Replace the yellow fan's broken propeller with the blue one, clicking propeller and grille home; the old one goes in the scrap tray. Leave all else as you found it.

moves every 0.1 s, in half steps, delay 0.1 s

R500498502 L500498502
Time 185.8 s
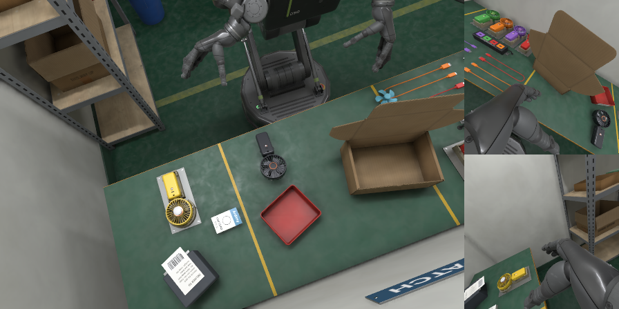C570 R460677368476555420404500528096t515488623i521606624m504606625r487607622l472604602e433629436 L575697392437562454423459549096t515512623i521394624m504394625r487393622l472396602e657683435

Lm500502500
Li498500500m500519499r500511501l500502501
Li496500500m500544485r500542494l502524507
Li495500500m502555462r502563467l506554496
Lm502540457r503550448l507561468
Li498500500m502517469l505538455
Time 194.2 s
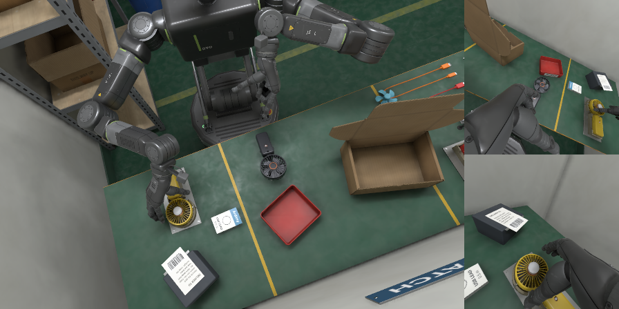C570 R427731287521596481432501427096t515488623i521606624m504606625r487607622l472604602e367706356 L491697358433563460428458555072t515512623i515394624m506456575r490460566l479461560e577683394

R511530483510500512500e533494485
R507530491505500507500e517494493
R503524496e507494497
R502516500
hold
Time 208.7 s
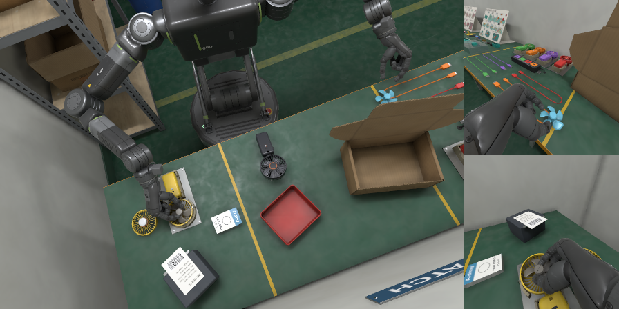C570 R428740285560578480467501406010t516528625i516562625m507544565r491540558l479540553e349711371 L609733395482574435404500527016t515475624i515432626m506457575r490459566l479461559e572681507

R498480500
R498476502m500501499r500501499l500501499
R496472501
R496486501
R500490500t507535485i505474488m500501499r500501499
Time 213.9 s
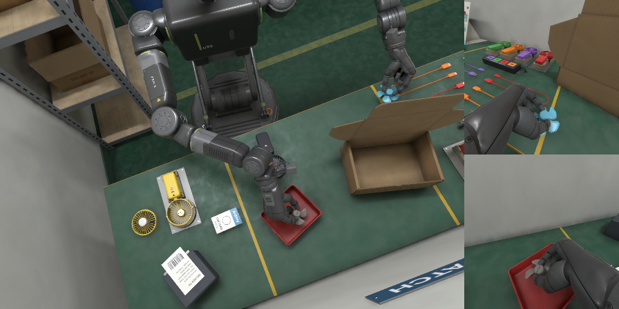C570 R522738281562578487480500402009t516530624i516563625m507545563r490543557l478542551e427707349 L608735384466575443414500552010t515471624i515437625m506455565r490459558l478459552e581670493

R498516502t500501500i500498500m500500501l500500501 L440462469498532500500t500492498i501508498l500499499
Rt500499500i500501500m500500499l500500499 L434468470500532500500t500494498i501506498
Rt500499500i500501500m500500499l500500499 L424474470500532502500t500495499r500499499
Rt500498500i500502500 L416478469500532502500t500494498
Rt500498500i500502500 L409480470498532500500t500494499i501505499
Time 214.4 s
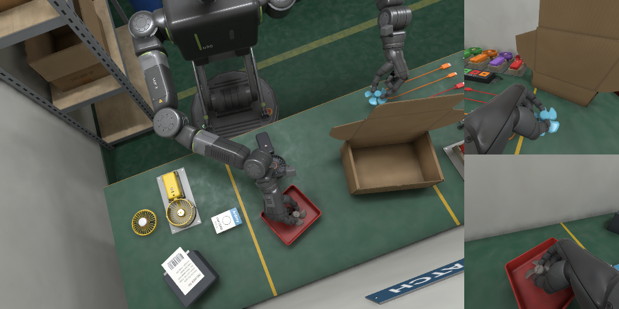C570 R522744281562578487479500402012t515528624i515565625m507545563r490543557l478542551e427710349 L593727377452575454431500572010t515471624i515437625m506455564r490458557l478458552e583675492

Rt500498500i500502500 L404482469498532500500
Ri500502500m500499505r500500502l501499504 L396486468500532500500
R500492502t500499500m500500506r500498506l501499503 L394490468500530500500i501507498
R500476502m499500506r500499504l501498505 L390490465500530500500t501495499i501506499
R498454502m499500506r500500503l500500503 L390488463500526500500
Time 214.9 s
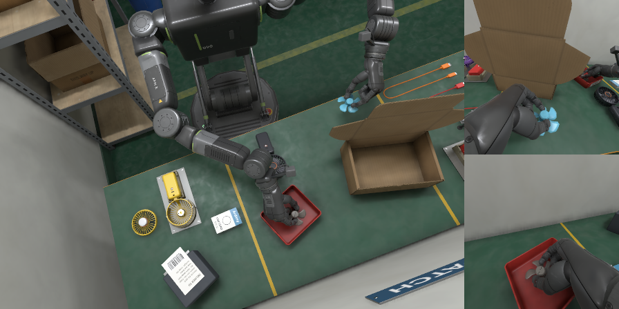C570 R522743281561578487479500402015t515526624i515568626m507544567r490542560l478541554e427710349 L569724369441574468453500588009t515471624i516437625m506455564r490457557l478458552e589679484

R490432500r500500502l500500503 L389490461500524500500
R477422503t500498500i500502500r500500502 L389490459500520500500t500493498i500507498
R447428504500504500500m500500502l500500502 L390490455500518502500
R416442505500508500500t500498500r500499501 L392490453498514502500
R394460504500510498500r500499501l501500501 L392492451498510500500
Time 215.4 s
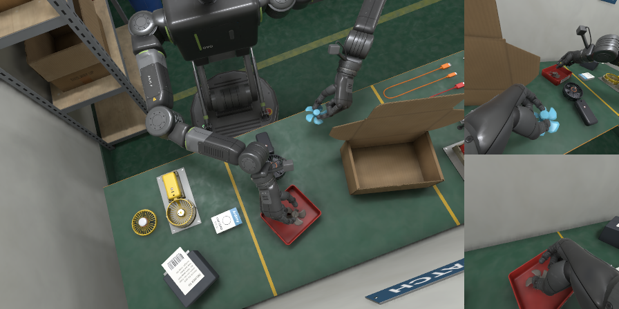C570 R518729282561578487478500402017t515524624i516570626m506544573r490542564l478540558e422703347 L541722359436574481471500596009t515471624i515437625m506455564r490457557l478458552e596688464

R390476507500510498500l501499501e404510493 L394492452500508500500e501552375
R385490509500512500500r500499501 L394492450500506500500
R385496509500512500500 L395492448500506500500
R386496507500510498500 L395494448
R386500507500510498500 L397494448498504500500
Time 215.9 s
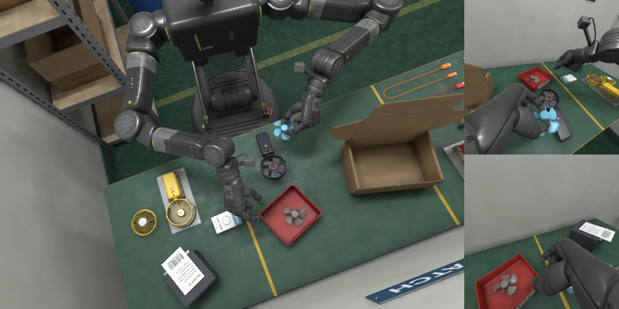C570 R491723282560577480469500405018t515524624i516570626m506543574r490540566l479539559e398704346 L515720346434574486479500598009t515471624i515437625m506455564r490457557l478458552e596701432

R384500507500512500500 L397496446498504500500
R386498507500512500500 L398496442500504500500t501493499r500500501e435518383
R388498507500510500500 L400498440e430510390
R385498509500510500500 L400498438500502500500t502492498i502509497
R388500507500510500500 L404502437t502490497i502510497r500500499
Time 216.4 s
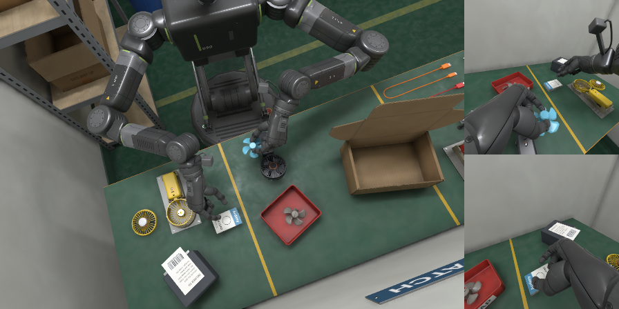C570 R462723283559577474460500408018t515524624i516570626m506543574r490540566l479539559e374705352 L489720331434574488482500598009t515471624i515437625m506455564r490458557l478458552e581707401

R386496507500512498500 L405500435t501491498i501508498m500500499
R388498507500512498500 L407504433498500500500t501490498i501509498
R388498507500512500500 L407504433t501488497i501511497r500499499e409498434
R390498507500510500500 L409504432t501487497i502513496e408492441
R390498507500510500500 L411504432t501486496i502515495
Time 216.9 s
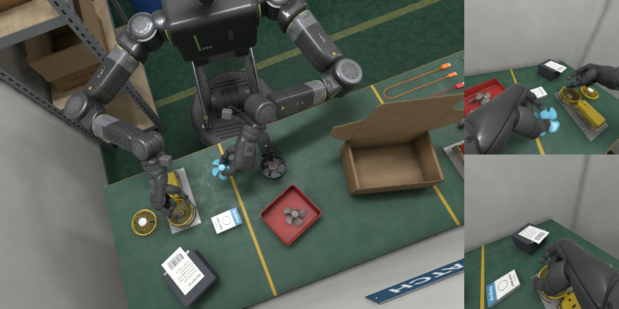C570 R433723284557576468451500413018t515524624i516570626m506543574r490540566l479539559e354704365 L465721314434574489483499599009t516470624i515437625m507455563r490457557l478458551e560709381

R390498507498510500500 L413506432t501485496l500500499
R392500508500512500500 L413508432
R396506508500512500500 L417510435
R402514507500510500500 L421514437e399484474
R418530506500508500500 L431520447e414472481
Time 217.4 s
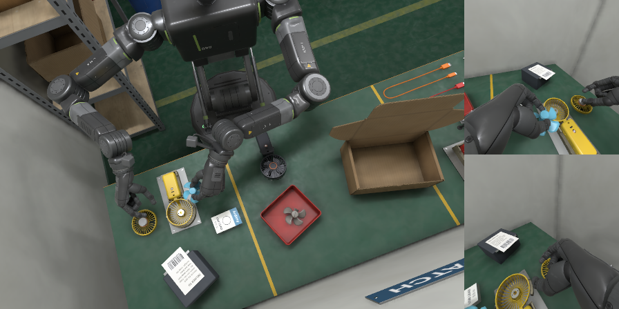C570 R405724286554576463443500418018t515524624i516570626m506543574r490540566l479539559e339701380 L442723296434574489483499599008t516470624i515438625m507455563r490457556l478458551e534707370

R439540505500506500500 L444524457e429466487
R463540504 L464522468e449470492
R477530505500502500500 L479516479e462476496
R490516502 L492508489e478482497
L496502497t500490497i502511497e486486498
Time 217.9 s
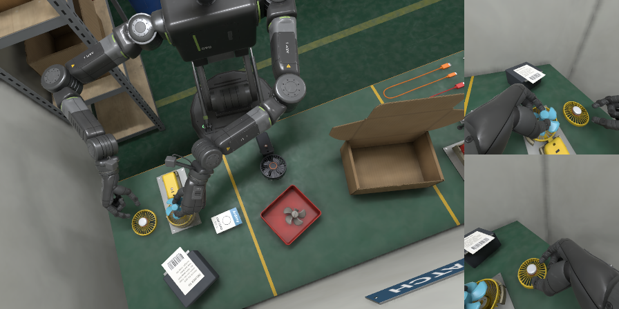C570 R391733286552576460439500421018t515524624i516570626m506543574r490540566l479539559e334700389 L429729286434574489483500599008t516470624i515438625m507455563r490457556l478458551e518700366

Lt500494498i501507498
Ll501500501
L502498502m500500501r500501501
hold
hold
hold
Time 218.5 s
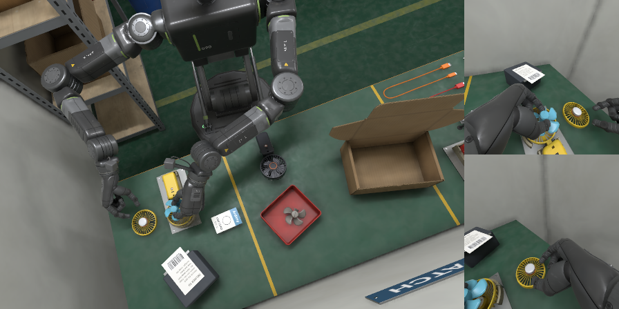C570 R390734286552576460439501421018t515524624i516570626m506543574r490540566l479539559e334700389 L428730285434574489483500599009t515471624i515438625m507455564r490458557l478458551e517698366

hold
hold
R504496503 L506496503
R506496503
L505496505
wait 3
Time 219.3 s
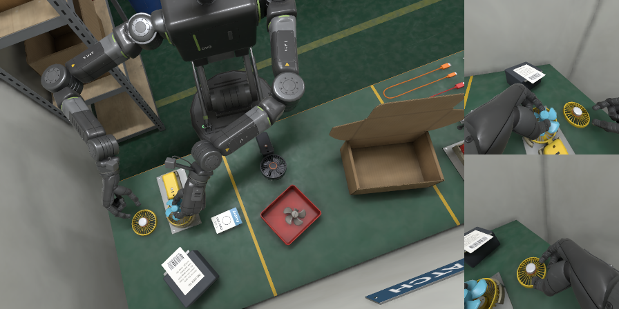C570 R391734286552576460439501421018t515524624i516570626m506543574r490540566l479539559e334700389 L429730286434574488483500599009t515471624i515438625m507455564r490458557l478458551e518698366

R508506487498502500500 L504512501494500501500
R517518470 L506526499490500502500
R524532461 L508534499490500502500
R524538463500500502500 L506528501492500501500
R518536476 L504520503
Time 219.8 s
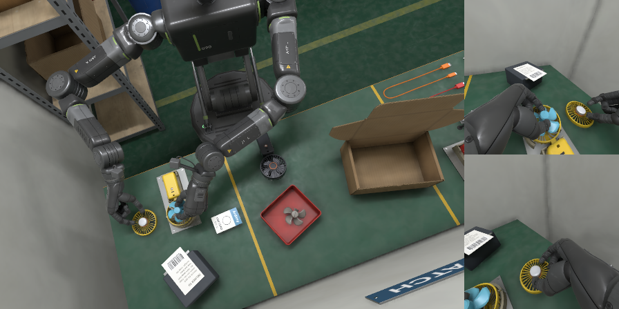C570 R394738280552575460438500421018t515524624i516570626m506543574r490540566l479539559e337703384 L430735285433573484483506598009t515471624i515438625m507455564r490458557l478458551e520702367

R509528491t500503500i500497500 L502518502
R502514500t500505500i500495500 L502516502
Rt500505500i500495500 L501516504
Rt500505500i500494500 L502510502
R504498503t500503499i500496499
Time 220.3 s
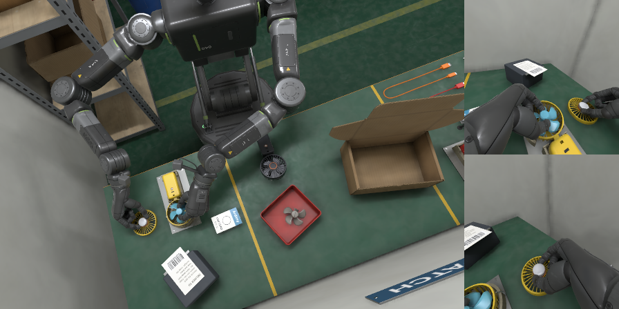C570 R395744278551575459438500421013t515527625i516567626m506543574r490540566l479539559e339706381 L430740285433573483483507598009t515471624i515437625m507455564r490458557l478458551e520706367

Rt501509498i501490497m500500498r500501498l500500498 Lt500492498i501509497
Rt501515496i502485495m500500497r500500497l501500497 Lt500490498i501510497
Rt501516495i502485495m500500497r500500497 Lt501489497i502512496m500500499r499499499
Rt501517495i502485495m500500497r500500497l501501497 Lt501487497i502513496
Rm500500497r500500497 Lt501485496i502515495
Rm500500497l500500498 Li502515495
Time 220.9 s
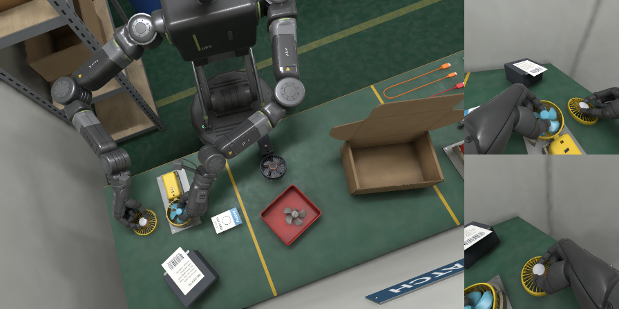C570 R395744278551576459438500421011t515528624i515565625m506544570r490540562l479540556e340706381 L430740285433572483483507598009t516470624i516438625m507455563r490457556l478458551e519706367

Rm500500497r500501497l500500498
Ll500500499
Rm500500497r500501497l500501498
L504504503t502476492i504523491m500500501l500500501
Rm500500497r500501498l500501498 L504510503t503467486i506532485l500500501
L504514503i506532484
L504520503t503467486i506533484m500500499l501500500
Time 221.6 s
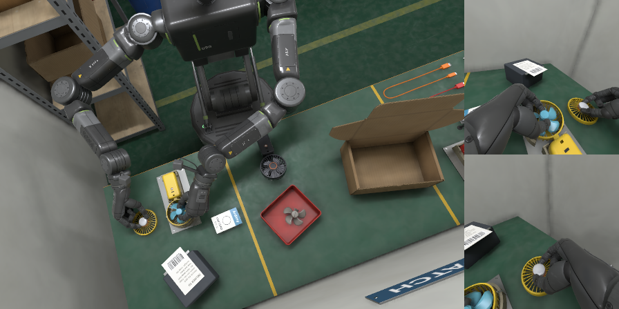C570 R395744278551576459438500421011t515528624i515565625m506544565r490541557l478541552e340706381 L429740285433572483483507598008t516469624i515438625m507455563r489457556l478458551e519706367

Rm500501499r499501499l500501499 L504524503
R500498500 L504530503
L504534503t503467485
L504536503
L502536502
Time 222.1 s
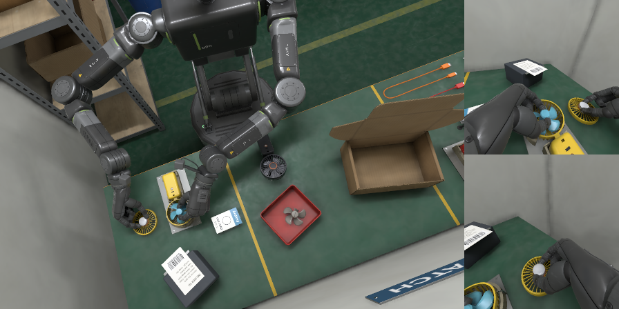C570 R395744278551576459438500421012t515528624i515565625m506545563r489543556l478542551e340706381 L430741285432571482483508598007t518469624i517438625m507455562r489457556l478458551e520708368

L502538502
L502540502
L502542502
hold
hold
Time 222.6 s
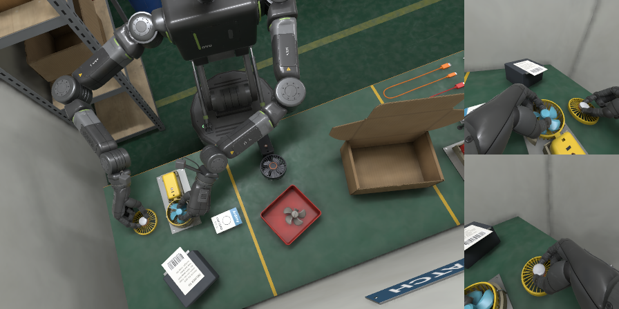C570 R395744278551575459438500421012t515528624i515565625m506545563r489543556l478542551e340706381 L430741285432571482483509598007t519468624i518438625m507455562r489457556l478458551e520709368

L502528502
L500516502
L500504502
L500494502
L500490502
L502488502
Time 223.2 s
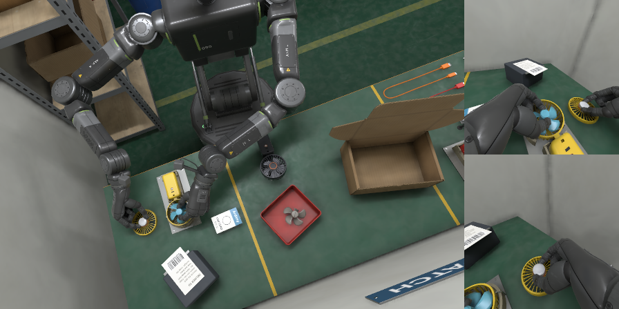C570 R395744278551576459438500421012t515528624i515565625m506545563r489543556l478542551e340706381 L430740285433572483483507598007t517469624i517438625m507455562r489457556l478458551e519708368

hold
L502490502
hold
hold
L501496504
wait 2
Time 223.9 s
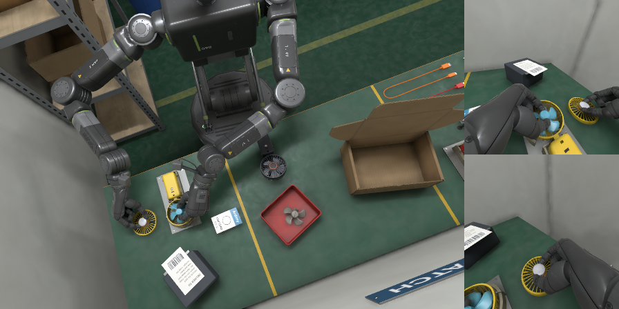C570 R395744278551576459438500421012t515528624i515565625m506545563r489543556l478542551e339706381 L430740285434573483483507598007t516469624i516438625m507455562r489457556l478458551e519707367

hold
Lt503479493i503521492
Lt500496499i500504499
Lt500501500i500499500
Lt500501500i500499500
Lt501501500i501499500
Lt501502500i501498500
Lt500505500i500496500m500501503r500501502l500501501
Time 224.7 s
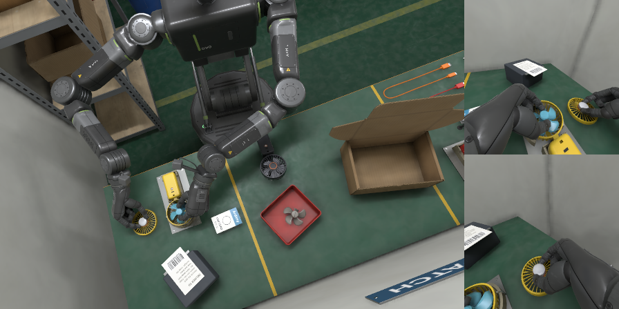C570 R395744278551576459438500421012t515528624i515565625m506545563r489543556l478542551e339706381 L429739285433573483483507598011t516472624i516435626m507455562r489457556l478458551e519707368

Lt499504500i499496500m500501507r500501503l501503503
Rt500516495 Lt499502500i499498500m500502507r500502506l501502505
Lm500500506r500500504l500501503
L502490502m500500502r500499504l500500502
L502466502m500500502r500500502l500500502
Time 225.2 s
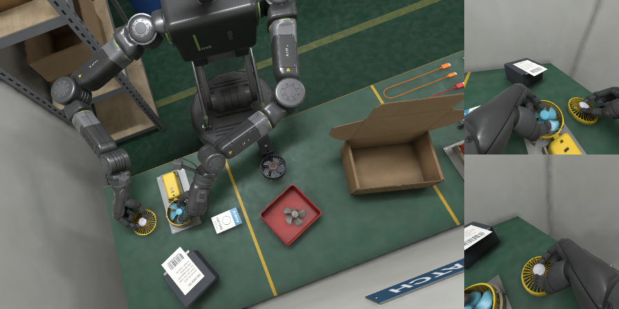C570 R395744278551576459438500421012t515529624i515565625m506545563r489543556l478542551e339706381 L430740285433573483483507598016t515475624i515431626m507457571r490458562l478461556e519707368

R502490502 L507442505500500502500t500501500i500499500m500500502r500500502e511462494
R502472502 L522428515l501500502e533454495
R504448503 L544430531501500504500t500502500i500498500m500500502r500501501l501500502e559464501
R510428503 L569444551503500507500m499499502e589484512
R527424508498498500500 L587462566503500507500r500501501e610498525
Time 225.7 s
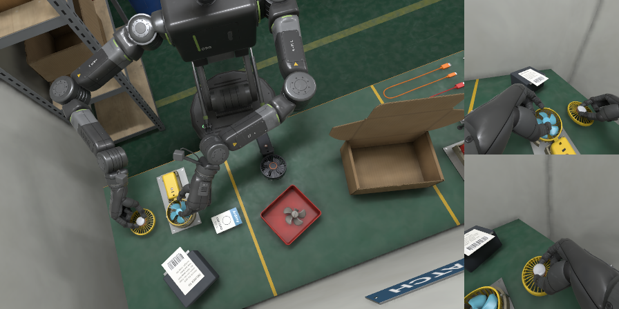C570 R396737278552575459438500421011t514529624i515565625m506545563r489543556l478542551e339705381 L435726289432571483482506598018t515477624i515429626m507457573r490459565l479461559e526699367

R560438515500496500500 L596472571503500509500t500501500e616502534
R588460521500494500500 L594474571503502509500t500501500i500499500r500501501
R600482523500494500500 L593476569505502509500
R596494523500494500500 L587478566505502507500t500501500
R584500521500494500500 L576480560503500507500e580496549
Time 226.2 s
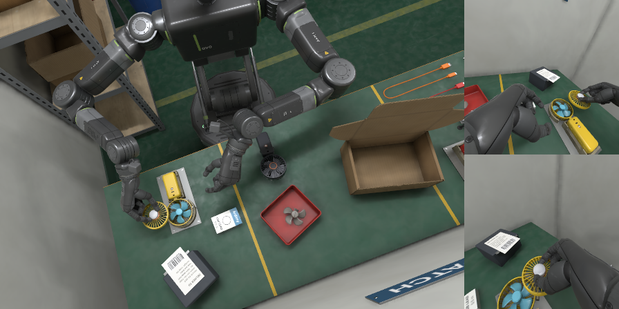C570 R413727282553575461441500419011t514529624i515565625m506545563r489543556l478542550e344704375 L458719306427567485482502598021t515478624i516428626m506456574r490460566l479461559e554699376

R568500518500494500500 L563482550503500505500
R549498513 L547486537503502505500
R533498509 L533490525
R517498505t503516496
R510498503
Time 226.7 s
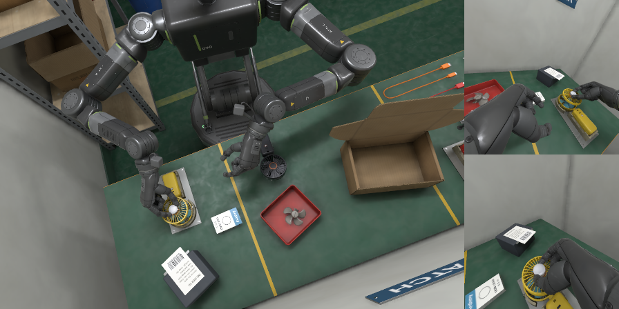C570 R427727285554575463444500417011t514529624i515565625m506545563r489543556l478542550e350706368 L470715316425565487482500598021t515478624i516428626m506456574r490460566l479461559e569699386

hold
L502498502
hold
hold
hold
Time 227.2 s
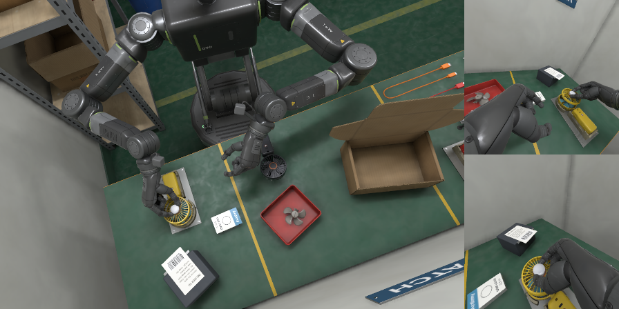C570 R427727285554575463444500417012t515528624i515565625m506545563r489543556l478542550e351706368 L471715316425565487483500598021t515478624i516428626m506456574r490460566l479461559e570699386

hold
hold
R500498502 L500498500
hold
R500498502
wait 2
R502512502
R502526500500500498500
R502530500
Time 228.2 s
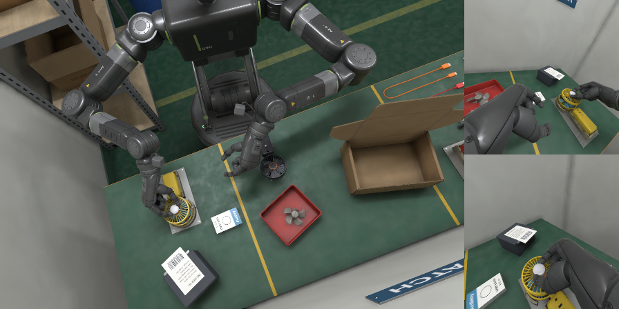C570 R427728285554575463444500417012t515528624i515565625m506545563r489543556l478542550e351707368 L470715315425565487483500598021t515478624i516428626m506456574r490460566l479461559e569699386

R502522502
R502516502
R502514502
R502508502
R502502502
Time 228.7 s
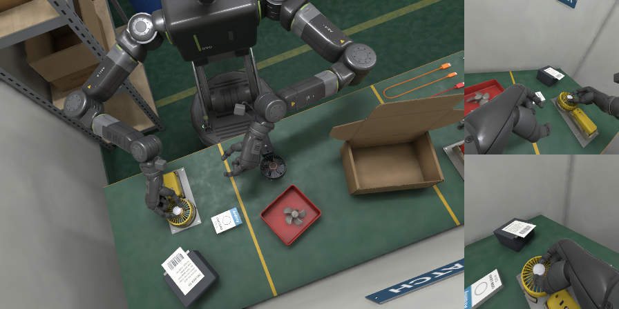C570 R427735285555575463444501417012t515528624i515565625m506545563r489543556l478542550e351709369 L470715315425565487483500598021t515478624i516428626m506456574r490460566l479461559e569699386

hold
hold
R502504502t501518494i503483495
R500508502t501519494i503482495
R500514502
R500518502i502482494
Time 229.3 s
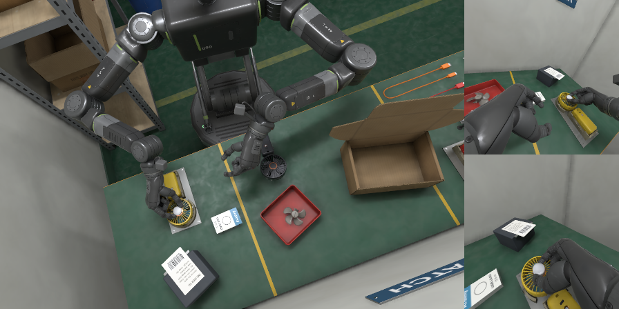C570 R427735285555575463444500417011t516529624i516565625m506545563r489543556l478542550e351710369 L470715315425565487483500598021t515478624i516428626m506456574r490460566l479461559e569699386

R500524502
R500528502
R500534502
R500538502
R502538502
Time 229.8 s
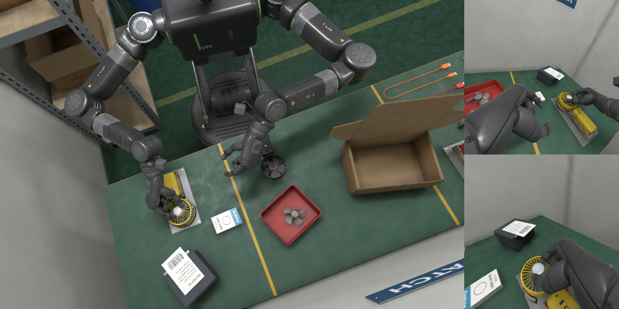C570 R427736285556574462444499417011t518528624i516564625m506545563r489543556l478542550e350710370 L471715316425565487483500598021t515478624i516428626m506456574r490460566l479461559e569699386

R502540502
R502542502
hold
hold
R502528502
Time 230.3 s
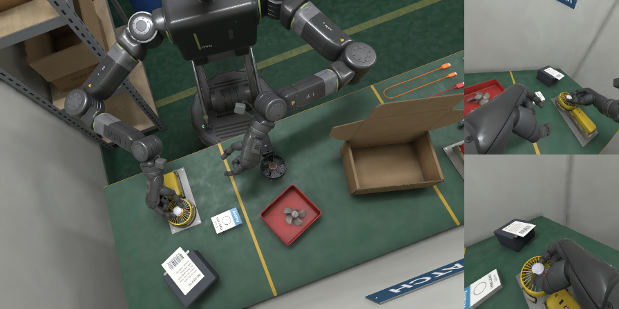C570 R427736285556573461444498417011t519528624i517564625m506545563r489543556l478542550e350711370 L471715316425565487483500598021t515478624i516428626m506456574r490460566l479461559e569699386

R504516501
R504506501
R504496503
R502492502
R502490502
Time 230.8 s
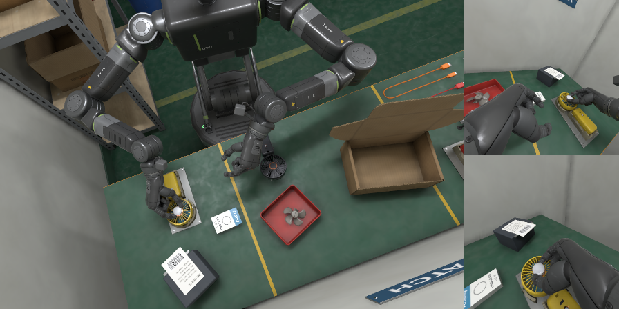C570 R427735285555575463444500417011t516528624i516565625m506545563r489543556l478542550e350710369 L470716315425565487483500598021t515478624i516428626m506456574r490460566l479461559e569699386

R502490502
Rt502519494i503481494
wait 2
Rt501509498i501490498
Rt500501500i499500500
Rt500499500i500501500
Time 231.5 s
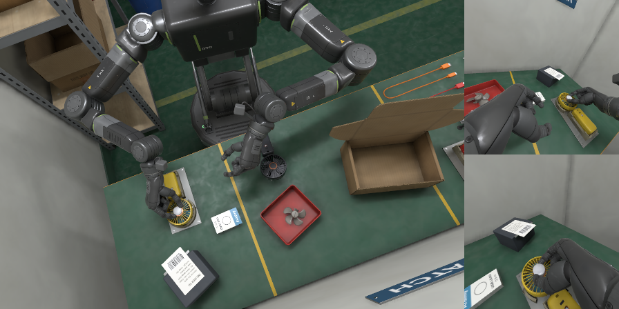C570 R427735285555575463444500417012t515528624i515565626m506545563r489543556l478542550e351709369 L470715315425565487483500598021t515478624i516428626m506456574r490460566l479461559e570698386

Rt500499500i500501500
Rt501498500i501502500 L502500502
Rt500497500i500502500
Ri500502500
Rt500498500m500499505r500498503l500499501
Ri500501500m500499506r500498506l501498505
